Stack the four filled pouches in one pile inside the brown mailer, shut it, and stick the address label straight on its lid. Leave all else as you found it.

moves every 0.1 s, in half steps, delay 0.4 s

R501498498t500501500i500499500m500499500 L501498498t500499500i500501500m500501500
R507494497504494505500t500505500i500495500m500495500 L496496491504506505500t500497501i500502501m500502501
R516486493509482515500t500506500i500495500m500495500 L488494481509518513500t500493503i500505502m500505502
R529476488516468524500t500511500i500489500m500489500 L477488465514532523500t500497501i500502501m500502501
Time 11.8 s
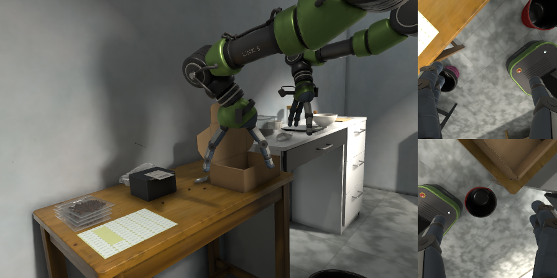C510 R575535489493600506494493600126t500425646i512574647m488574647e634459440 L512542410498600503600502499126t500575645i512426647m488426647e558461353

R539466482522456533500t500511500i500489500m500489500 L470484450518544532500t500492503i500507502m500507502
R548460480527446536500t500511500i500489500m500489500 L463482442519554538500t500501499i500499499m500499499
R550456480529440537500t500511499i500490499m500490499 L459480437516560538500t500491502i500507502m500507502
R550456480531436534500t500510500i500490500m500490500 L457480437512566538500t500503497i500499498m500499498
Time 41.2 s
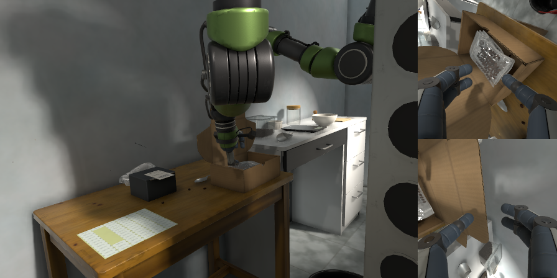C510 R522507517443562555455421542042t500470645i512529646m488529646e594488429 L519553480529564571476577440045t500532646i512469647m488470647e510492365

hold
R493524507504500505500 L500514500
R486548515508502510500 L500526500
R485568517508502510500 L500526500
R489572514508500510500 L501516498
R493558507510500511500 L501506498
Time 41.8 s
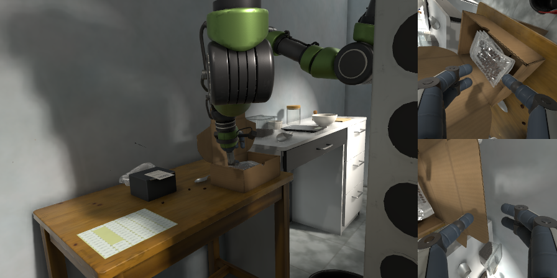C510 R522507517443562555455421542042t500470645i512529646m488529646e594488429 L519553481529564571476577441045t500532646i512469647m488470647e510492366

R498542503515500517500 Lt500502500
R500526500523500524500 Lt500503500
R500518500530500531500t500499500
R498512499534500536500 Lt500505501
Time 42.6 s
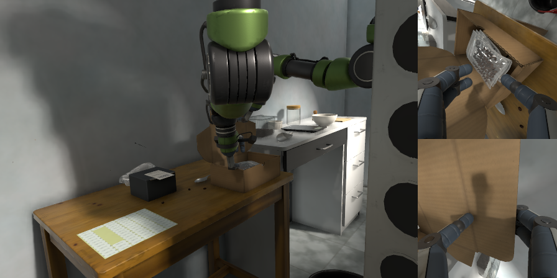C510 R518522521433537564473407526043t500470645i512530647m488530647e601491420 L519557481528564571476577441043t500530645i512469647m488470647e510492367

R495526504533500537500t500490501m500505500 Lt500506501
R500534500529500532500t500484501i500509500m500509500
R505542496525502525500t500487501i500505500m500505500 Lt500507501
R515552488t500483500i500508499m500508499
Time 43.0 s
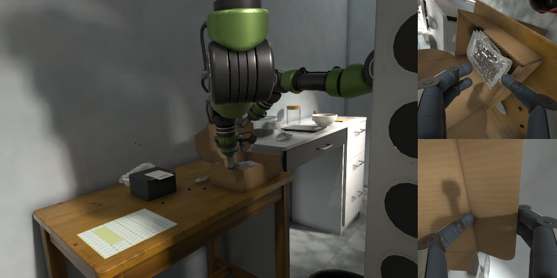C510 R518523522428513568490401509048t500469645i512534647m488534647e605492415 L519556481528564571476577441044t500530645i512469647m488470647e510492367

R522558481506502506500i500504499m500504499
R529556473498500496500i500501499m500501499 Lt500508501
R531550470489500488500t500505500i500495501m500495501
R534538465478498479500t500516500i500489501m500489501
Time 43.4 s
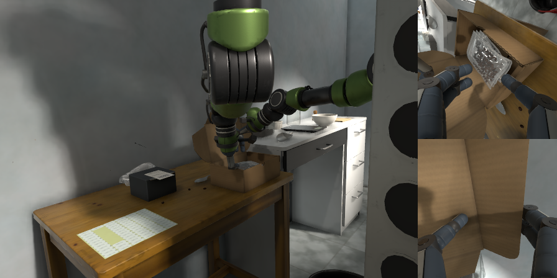C510 R518528521428489569508401493071t500457646i512545647m488545647e606492413 L519556481528564571476577441044t500530645i512469647m488470647e510492367

R535530463470498472500 Lt500508501
R537526464466500464500t500514499i500488500m500488500
R535526467465500462500t500506499i500492500m500492500 Lt500509501
R529526473465500462500t500505499i500492500m500492500
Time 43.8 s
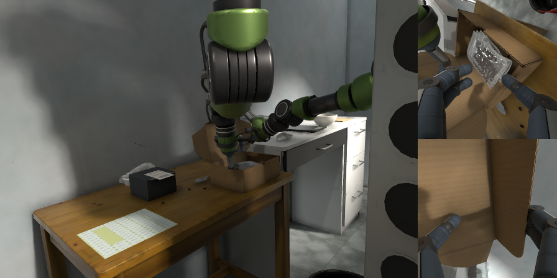C510 R522535518428493569505400495080t500452645i512549646m488549646e607492411 L519556481528564571476577441044t500531645i512469647m488470647e510492367

R520524479466500464500t500499500i500495500m500495500
R513522487470500469500t500501500i500494500m500494500
R510516492475502475500t500496501i500498500m500498500
R506512494483500482500t500494501i500501500m500501500
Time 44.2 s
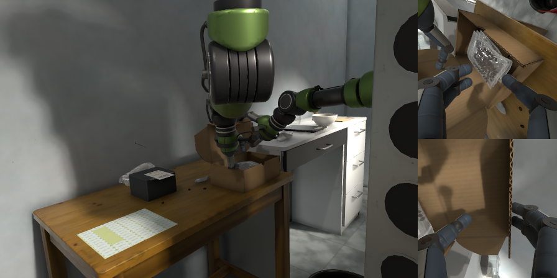C510 R527540512429518568488402512058t500467645i512542646m488542647e610493407 L519556481528564571476577441045t500531645i512469647m488470647e510492367

Ri500501500
Rt500497500i500499500m500499500 Lt500509502
Ri500497500m500497500
hold
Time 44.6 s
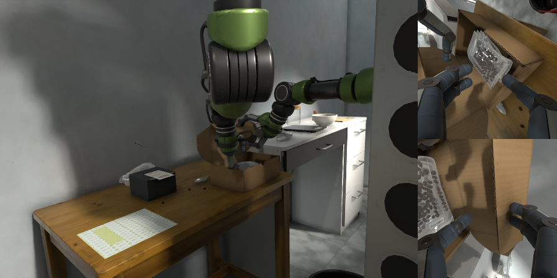C510 R530543510434539564472408528061t500465645i512543647m488543647e609493408 L519556481528564571476577441045t500531645i512469647m488470647e510492367

Lt500509501
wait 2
R506478494 L487490487498498499500
R512454489496500495500 L469474478498494499500i500501500
R517426485492500490500t500504500i500493500m500493500 L437472468496482495500t500508500
R520410487486502484500i500493500m500493500 L412476464494470491500t500502500
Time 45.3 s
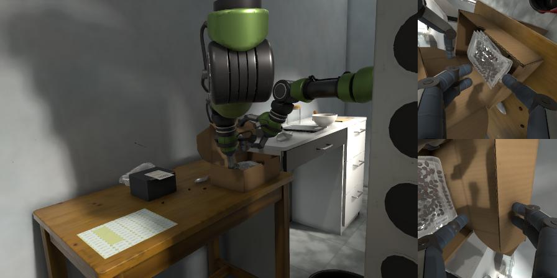C510 R530544510434541563470409529066t500462645i512545647m488545647e609493409 L519556481528564571476577441045t500532646i512469647m488470647e510492367

R533416516482502484500t500505500i500494500m500494500 L395484465492458490500t500492498i500503499m500503499
R546434550481504486500t500505499i500494499m500494499 L389490466490454489500t500497499i500502500m500502500
R560458585480504490500t500506499i500493499m500494499 L393494471490452489500t500494499i500501500
R566476605481506493500t500498500i500497500m500497500 L396494475490452489500t500495500i500501500m500501500
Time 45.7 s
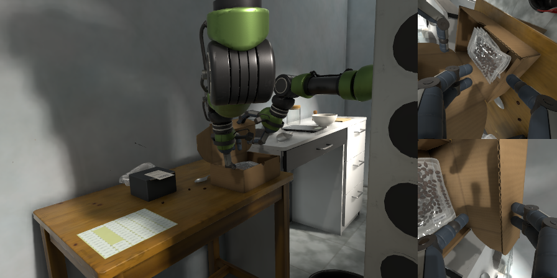C510 R531538509435544562469410530063t500463645i512542647m488543647e610493408 L515554479527565571479576439053t500539647i512470647m488469647e510493364

R570488615483506494500t500496501 L405494478490452489500m500501500
R570494617483508494500t500498501i500499501m500498501 L415492482489452488500t500496500m500502500
R570498617481508493500 L428492488489452488500i500504500m500503500
R569502619478508493500t500503500i500496500m500496500 L439492492489452488500t500497500i500502500m500502500
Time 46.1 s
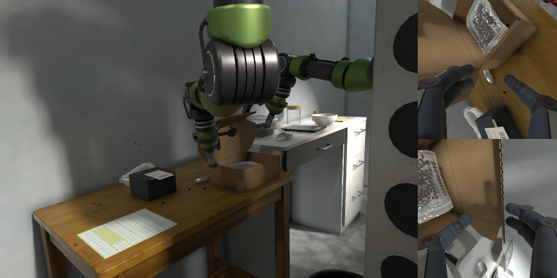C510 R537527514440555558462416540049t500469645i512535646m488535646e606492414 L498552473514567573498574433046t500535645i512471647m488471646e510493361

R564512620476510492500i500498500m500498500 L452494498490452489500t500496500i500503500m500502500
R556524618472512492500t500507499i500495499m500495499 L462494504490452489500t500498500i500501500m500501500
R533546598467514489500t500501500i500499500m500499500 L475494510490452489500t500497500i500503500m500503500
R509564572462514488500t500504499i500496499m500497499 L487494518490452489500t500499500i500501500m500500501
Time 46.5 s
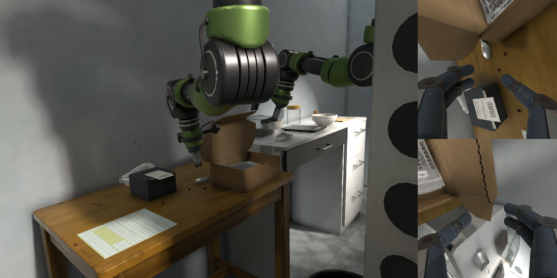C510 R548526533444562554461422549049t500467645i512533647m488533647e602489430 L483551471499571571521569431039t500529645i512473647m488473646e509493362

R479580534462514488500t500502500i500497500m500498500 L501494522490452486500
R460584501464514489500t500504500i500496500m500496500 L507492526490452486500m500501500
R453574480471512489500t500503501i500496501m500496501 L517492529490452486500m500501500
R458558476479510492500i500496501m500496501 L524492534490454489500
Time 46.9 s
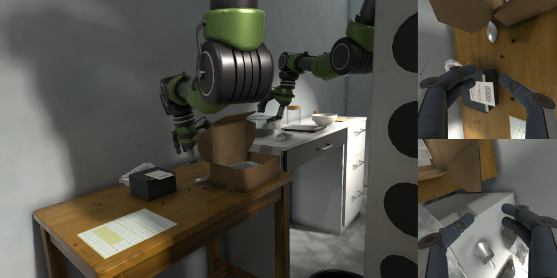C510 R557530552449572547461432562040t500472645i512529646m488529646e599480452 L475550471486575565544563436034t500526645i512475646m488475646e508492366

R472536480t500502500i500498500m500498500 L532492536490454489500t500496499i500503499m500503499
R487516487494502499500t500508498i500494499m500495499 L533492537490458489500t500501500i500500501m500501500
Rt500501500i500499500m500499500 L532494532492464490500t500497499i500502499m500503499
R500500496t500498500 L525496525495472492500t500500501i500500501m500500501
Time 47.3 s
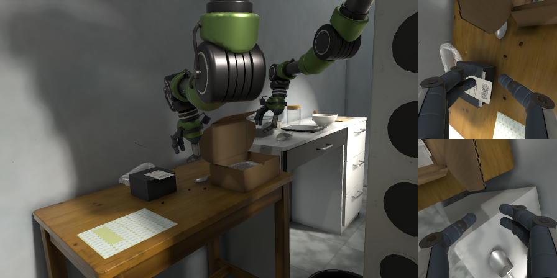C510 R553544556457583535463448577034t500475645i512526646m488526646e593468468 L476549475475580555564556447032t500525645i512476646m488476647e506492372

Rt500496501 L515496514498482496500m500499500
L508498505i500499500m500499500
hold
hold
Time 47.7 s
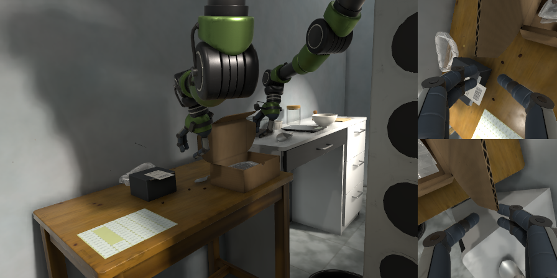C510 R550548553459586532464453581025t500480645i512521646m488522646e590464471 L480549481468584543578549461030t500524645i512477647m488477646e506490379

hold
hold
hold
R500496496 L498500499
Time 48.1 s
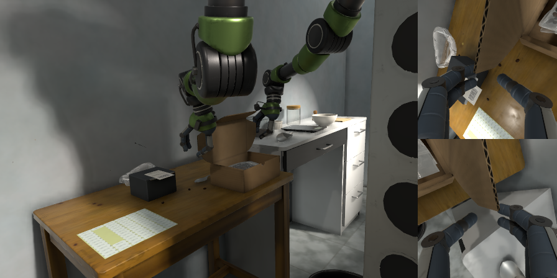C510 R550549553459586532464453581030t500476645i512522647m488523647e590464471 L482548483466585540581548467030t500524646i512477646m488477646e506490382

hold
hold
L498498499
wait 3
R484496480496508502500t500501500i500499500m500499500 L516498512503492495500t500499499
R468496464492514505500 L534498528505484492500t500499500i500502500m500502500
R455496451490522508500t500504499i500497499m500497499 L547498541508476486500t500496499
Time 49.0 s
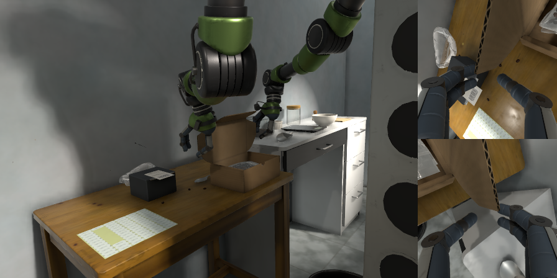C510 R550548553459586532464453581030t500476645i512522647m488523647e590464471 L482548483466585540581548467030t500524646i512477646m488477646e505490382

R456496449486526510500t500503500i500497500m500497500 L549498542511470486500t500497500i500502500m500503500
R465496457482536514500t500504499i500496499m500496499 L541496533515462479500t500495498i500503499m500503499
R480494468474546519500t500510497i500492498m500492498 L529494521520454475500t500489497i500508498m500508498
R490492478469554523500t500502500i500498500m500499500 L522494507525446468500t500499500i500501500m500501500
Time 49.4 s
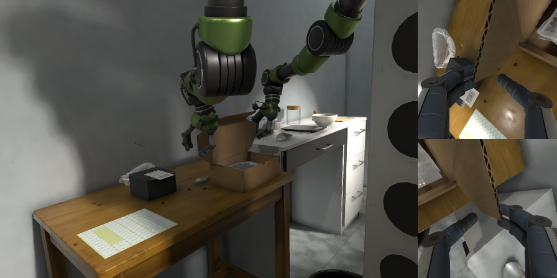C510 R547548550459586531468455583028t500477645i512522647m488522647e590466469 L485548486467586539584546472028t500523645i512477646m488478646e506489383

R500492481465558525500t500507498i500495499m500495499 L517492499527442465500t500494498i500505499m500505499
R504492482462560526500t500496502i500503501m500501501 L514492492528440463500t500495498i500504499m500506498
R509490482460560527500t500496502 L514490490529440461500t500501500i500499500m500501499
R511488483458558526500t500495502 L515490488528442459500t500501501i500499501m500503500
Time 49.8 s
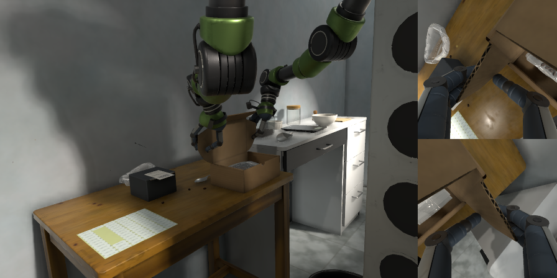C510 R542548544459586531490462592015t500484644i512516645m488517645e590470464 L491548491468586539593537494015t500515643i512482645m488482645e506489385

R513490482456558525500t500497502 L517490487527442458500m500504499
R512490481455558523500t500498501 L517490487527442458500t500497500i500502500m500507499
R511492479453558522500m500496499 L519492488525442457500t500495498i500503499m500509497
R508492476454554521500t500501500m500495499 L520492491523444456500t500495498
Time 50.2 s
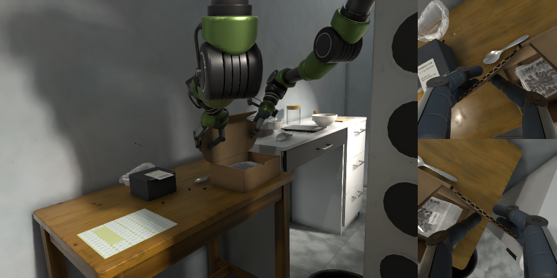C510 R542547542457586527525483595020t500481645i512517646m488520647e593472463 L493547490472586542594516530016t500515643i512484645m488480646e507491377

R505492477458550518500t500502499m500494498 L520492494519450458500t500497499i500501500m500508498
R504494479464542513500m500493499 L518494495516458463500t500499500i500499501m500506499
R503496483472532511500t500503498m500492498 L515496495513468472500m500505499
R502496489481520507500 L509498496509480482500t500500501i500498500m500504499
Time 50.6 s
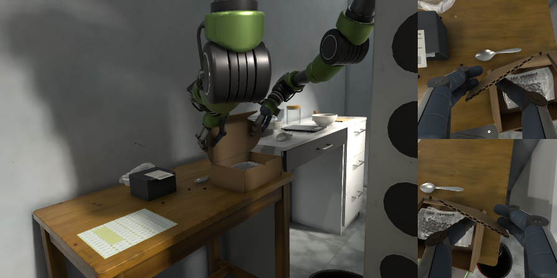C510 R544546539453586519555511583025t500478647i512518646m488522648e597474462 L496546489478586546580489558016t500515644i512485645m488480647e509492369

R500498493493508503500 L504498498504492493500i500499500m500503499
R499498502508490498500m500493498 L497500498497510508500m500501500
R499500506523472493500t500502499i500502500m500494498 L491500499492526521500t500500499m500499500
R499500513538454488500 L484502499487546536500t500501499i500499500m500498500
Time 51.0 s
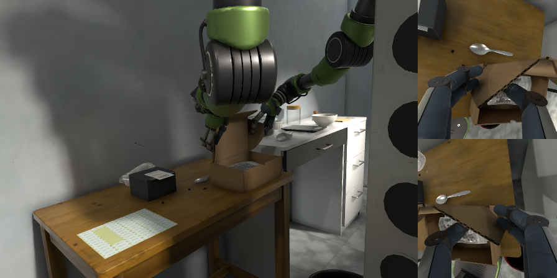C510 R545545536451586513570530565023t500479646i512518646m488520647e600476459 L499545488484586549561470573016t500515644i512485646m488481647e510492363

R499502516548440483500t500500499i500503500m500497498 L480504497480560547500t500500499i500501500m500501500
R502502520553430479500t500499499 L478504493476570553500t500501500i500499500m500500499
R508502521555424476500t500496500i500504500m500501499 L477504488473576554500t500504500i500496500m500497500
R515502521554422475500m500503499 L476504482472580553500t500506500i500495500m500495500
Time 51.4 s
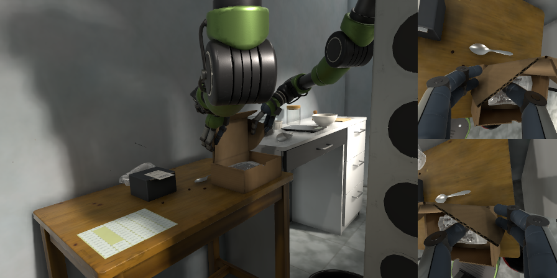C510 R545545537451586514566526571023t500479645i512519646m488519647e600476459 L499545488483586549567474570017t500516645i512484646m488479647e510492363

R522502521552420474500t500495500i500505500m500507500 L475502475473580551500m500496500
R538500522549418474500t500494500i500505500m500509501 L478502460472582549500t500508501i500492501m500495500
R549498524548416473500t500495501 L477500446471582546500i500494501m500498500
R541488533546420465500t500495500i500506500m500508501 L465490454461578544500t500509501i500491501m500495500
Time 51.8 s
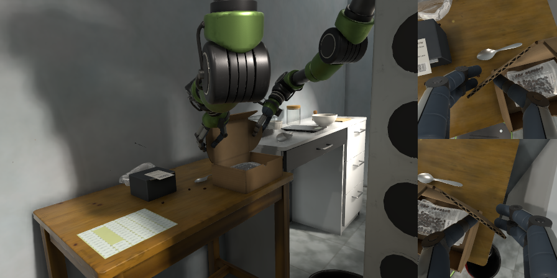C510 R545546540454586522535496593026t500477645i512522646m488518645e597473463 L495546487476586546592504540022t500518644i512482646m488477647e509492369

R522478544545428455500t500496501m500506501 L452478475452572543500t500505500i500495500m500498500
R493470552544434449500t500495500i500506500m500507500 L444470503447566543500t500507500i500492500m500494500
R472468553541436453500t500496500 L443468523451564537500t500504500i500496500m500497500
R455472538531434465500t500494500i500506500m500506500 L458472540464566527500t500507500i500493500m500493500
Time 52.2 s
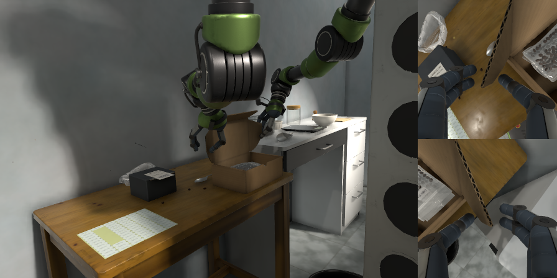C510 R551546544455586525489467594039t500471645i512527646m488526646e595471466 L491547481473586544594533494036t500526645i512475646m488473647e508492373

R447478521519432481500t500496500i500504500m500504500 L476478549479566518500t500504500i500496500m500496500
R447486495509444494500t500496500i500504500m500504500 L501486550492556509500t500505500i500495500m500495500
R455492474505456503500 L522492544501542506500
R474498451501470510500 L544498528509530501500
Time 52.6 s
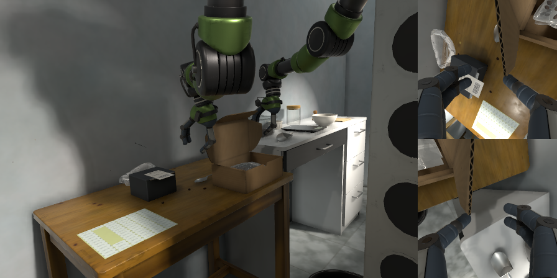C510 R551543553467589531447455572051t500466645i512533646m488534646e590467468 L483543481468589532574545451048t500533645i512468647m488468647e505489385

R494502435496476514500 L560504509515524495500
R503506424492478516500 L571508500517522492500m500499500
R500508420491480518500 L575508500518520490500
R492512422490488515500 L576510507515514491500
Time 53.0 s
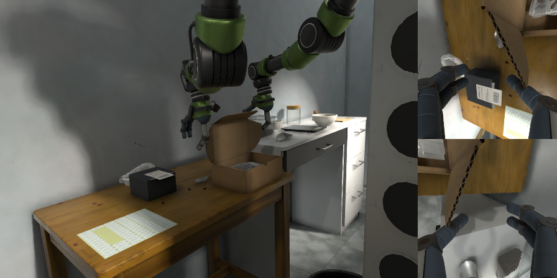C510 R542541553462589525426454550059t500461645i512537646m488538646e584464470 L483541490473589536554545429059t500539645i512463647m488463647e504485396

R486512425491494511500 L572512517511506493500
R480510433496500507500 L563510523508500495500
R477508443500504504500 L552508523506496499500
R482504461501504503500 L534502517t500500501
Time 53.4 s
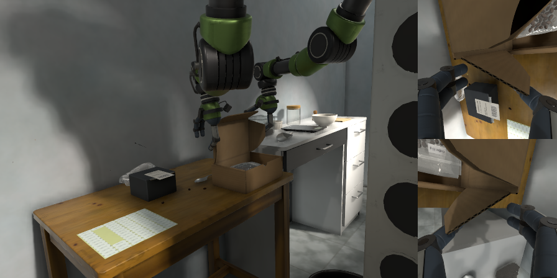C510 R542541541452586517425450542060t500461645i512538646m488538646e588472461 L494542490481586547546550427060t500539645i512462647m488462647e506487392

hold
L508500503
hold
hold
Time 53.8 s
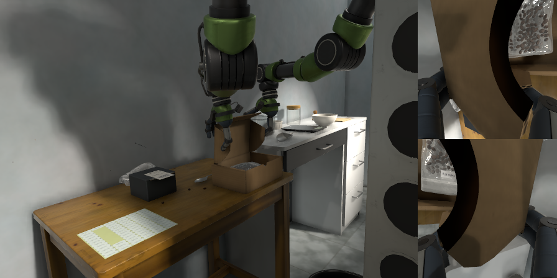C510 R539543531449585514426448543060t500461645i512538646m488538646e590478453 L504544494483585550547552428060t500539645i512462647m488462647e509487392

hold
R508502491506502506500 L508502491506500506500t500501500
R516506482511502512500 L515506483511502512500
R527512472518502521500 L524512473519502519500t500501499
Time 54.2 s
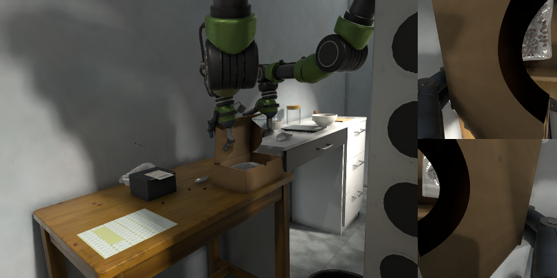C510 R538543530448584515427448543060t500461645i512538646m488538646e590480450 L505544495483584551547552429059t500539646i512462647m488462647e509487392

R533516466525502525500 L530516467525502525500
R534520465529502530500 L531520465529500530500
R532524468531504529500 L529524469529498532500
R526526474533510526500 L522528472525492535500
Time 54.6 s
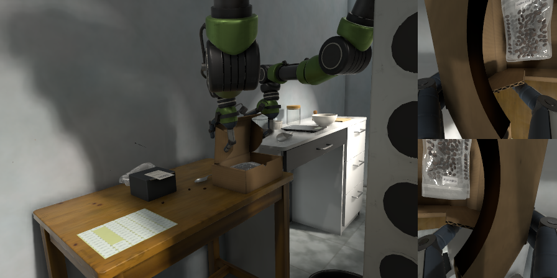C510 R540544528446582518429444542060t500461645i512538646m488538646e592481448 L506544494480582554545556430060t500539646i512462647m488462647e510487390

R523528479535516520500 L517530473519486533500
R521528482533520516500t500500501 L513528475515480533500
R518526486532522513500 L510526476511478531500i500502500
R515524488527520510500 L507524481510482525500t500500501
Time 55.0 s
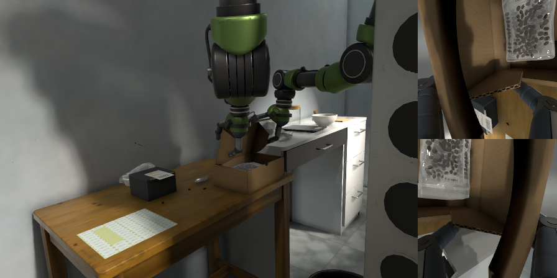C510 R545547524434569530439428533060t500461645i512538646m488538646e600488434 L511547489468569565535572440060t500539645i512461646m488462647e512490379

R511520490521516508500t500499500i500499501 L504520486508484521500
L502518489507490516500i500504501
R501508494506506501500i500498501 L503516492509492513500i500505501
Ri500497500 L501516494508494510500i500506501
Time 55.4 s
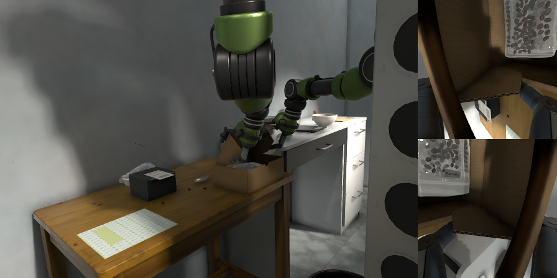C510 R548551522433556548449418525060t500461646i512539646m488538646e605491421 L513551485450556566526582450061t500539645i512459646m488462647e514491375

Ri500497500 L501512494508496510500
Rt500500499i500497500 L499510494i500507500
R498498499i500499500 Li500507500
Lt500501499i500507500
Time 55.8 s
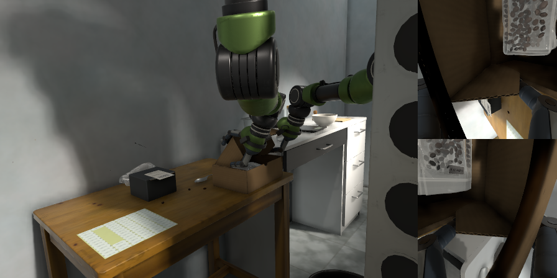C510 R550553521433550555453414521061t500460646i512539647m488538646e607492415 L514554484443547567520588456062t500539646i512459647m488462647e516491374

Rt500501500i500501500
L497504498t500502500
Rt500502500 Lt500503500
hold
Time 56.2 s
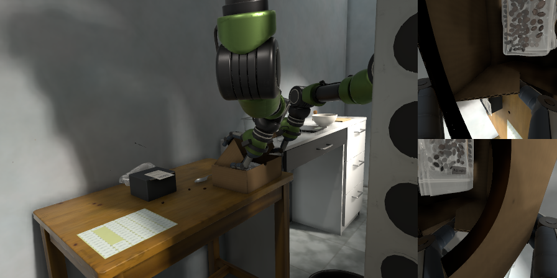C510 R550553521434550555453414521061t500460645i512537647m488538646e607492414 L514554483441544568518589458059t500538646i512461647m488462647e516491374

R498498499
Lt500503500
hold
R498500499t500502500
Lt500504501
hold
R498498499
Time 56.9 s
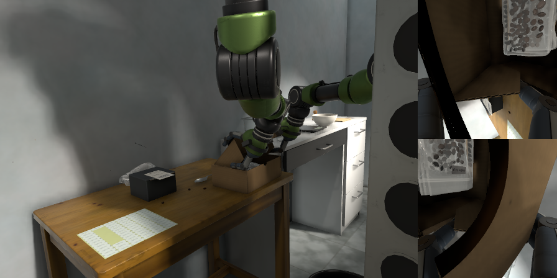C510 R549553521434551556453415521060t500461645i512538647m488538646e607492415 L514554483441543568517589458059t500538645i512462647m488462647e516491374

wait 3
Lt500505500
hold
R499496497 Li500504501
R510478499499498497500
R523454500498496496500 Lt500505500
R538426503497496493500 Li500504500
R545408500495496490500t500502500i500499500m500499501 Lt500505500
R546396494492498486500t500501500m500499500
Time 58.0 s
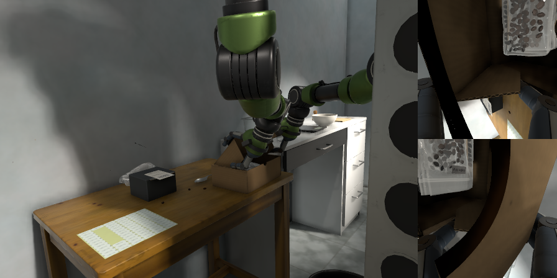C510 R549553521434551556453415521060t500461645i512538647m488538646e607492415 L514554483441543568517589458059t500538646i512463647m488462647e516491374

R543392484489500484500t500502500i500497500m500498500 Li500503500
R531394472489502484500t500503500m500498500
R514400459487502483500t500502500
R486424444488502481500t500504500i500497500m500497500
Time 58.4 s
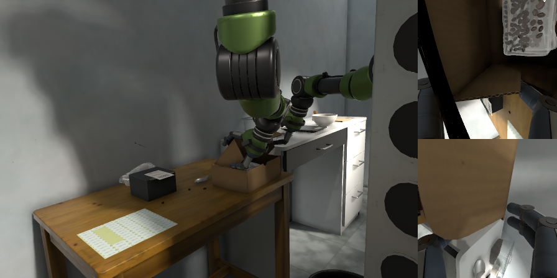C510 R554544522435553553450416522058t500462645i512538647m488538646e608492414 L514554483441543568517589458059t500539646i512463647m488462647e516491374

R458454431488502481500t500501500i500499500m500498500 Lt500506500
R445494430487502480500t500499500
R442528438484504476500t500499500 Li500502500
R452554456482504472500t500499500
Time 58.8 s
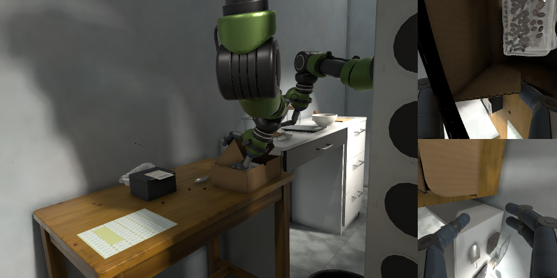C510 R560527518440562550442423527054t500465645i512535647m488536647e608492413 L514554483441543568517589458059t500539645i512463647m488462647e516491374

R462566474479504470500 Li500502499
R471564486480504471500
R475556494483504475500
R479548499483502482500
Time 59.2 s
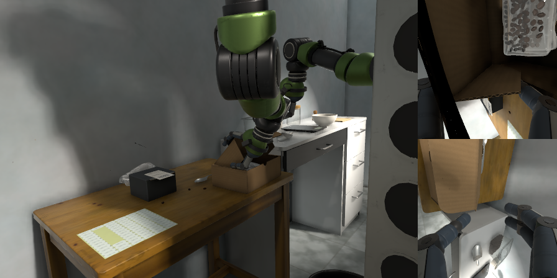C510 R553524508448572546434432533052t500465645i512534647m488534647e607492413 L514554483441543568517589458059t500539645i512463647m488462647e516491374

R483544501480502490500t500501500i500499500m500498500
R490542505480500502500t500503499i500497499 Lt500507500i500501501
R495542504480500513500t500507499i500494499m500494499
R503542499491500525500t500514497i500489498m500489498
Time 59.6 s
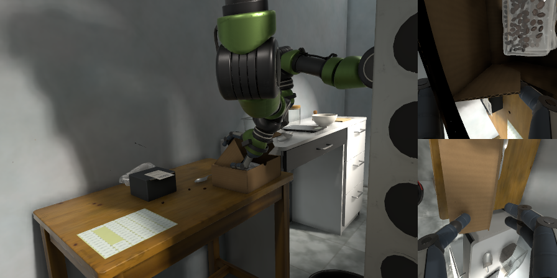C510 R548534505462584539426447541052t500465645i512534647m488534647e603492418 L514554483441543568517589458059t500538645i512463646m488462647e516491374

R506540494507500535500t500517496i500486497m500486497
R511540490522500540500t500517495i500484497m500487497 Li500501500
R512540489527500543500t500508498i500491498m500494499 Lt500508500i500499500
R512538489530500542500t500505500i500492499m500495500
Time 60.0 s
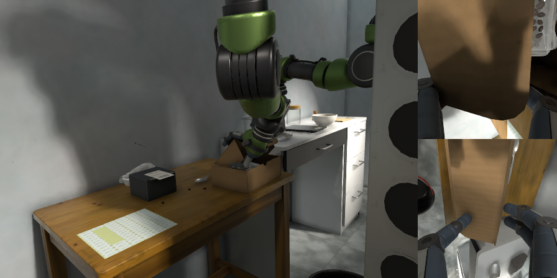C510 R546542505463588529426453547044t500470644i512531646m488531646e600490424 L514554483441543568517589458059t500538645i512463647m488462647e516491375

R509538489528500541500t500500502i500497500m500499501
R509538489525500535500t500497502i500499501m500501501 Li500499500
R510538488521502530500 Lt500508501
R510536488t500499500i500499500m500499500 Lt500509501
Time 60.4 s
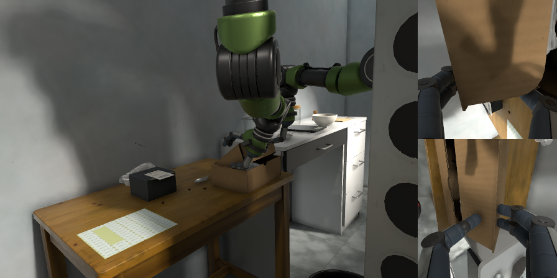C510 R547547504447577535436437543022t500482641i512522645m488520644e605492416 L514554483441543568517589458058t500538645i512464647m488462647e516491375

R509530489506500506500t500501499i500499499m500499499
R505522492495500490500t500500499i500501499m500500499 L489498484500494500500
R504512493486500477500t500501499i500499499m500499499 L481490467500490500500
R504506493478500467500t500499500i500499500m500499500 L464484444498490499500
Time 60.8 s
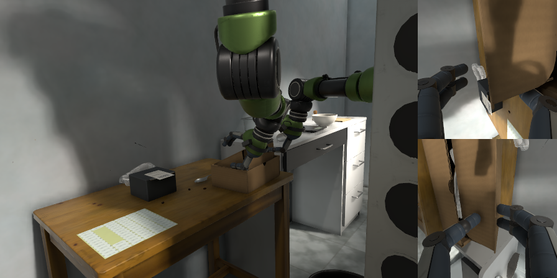C510 R548553503433560544450420533024t500481643i512522646m488521645e611493406 L514554483440543568517589458059t500538645i512463647m488462647e516491375

R507502493475500461500t500498500i500501500m500501500 L450478429498496496500t500503500i500502500m500503500
R507502493473500460500t500492502i500506501m500507501 L437484435495510490500t500493499i500504499m500504499
R507506493474500462500t500490502i500508501m500508501 L430498447491522480500t500480497i500512498m500512498
R506516494480500468500t500491502i500508501m500508501 L423512461493532474500t500497500i500504500m500504500
